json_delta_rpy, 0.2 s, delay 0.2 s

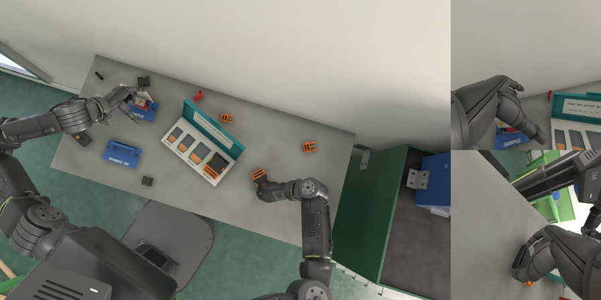R 484 -216 864, 21 38 -90, -88 47 0, 32, tips 12 10 105, 12 71 105, 5 38 53, -9 35 47, -18 35 43. L 462 251 1058, 22 -51 -83, -91 -41 0, 61, tips 13 11 103, 13 -89 104, 5 -37 63, -9 -34 56, -18 -33 50. Base. Camera 370 -91 1911, 14 7 -99, 56 -83 2

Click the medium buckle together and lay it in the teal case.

{"right": {"position": {"x": -4.0, "y": -7.2, "z": 8.5}, "rotation": {"roll": 0.9, "pitch": -0.4, "yaw": -6.8}, "grip": 0.54, "thumb": {"thumb_x": 0.0, "thumb_y": -6.3, "thumb_z": 0.0}, "index": {"index_x": 0.0, "index_y": 3.4, "index_z": 0.0}, "middle": {"middle_x": 0.0, "middle_y": 0.5, "middle_z": 4.3}, "ring": {"ring_x": 0.2, "ring_y": -1.2, "ring_z": 3.2}, "little": {"little_x": -0.4, "little_y": -1.0, "little_z": 3.1}}, "left": {"position": {"x": 2.3, "y": -36.4, "z": -6.4}, "rotation": {"roll": 2.6, "pitch": 0.7, "yaw": -7.9}}}
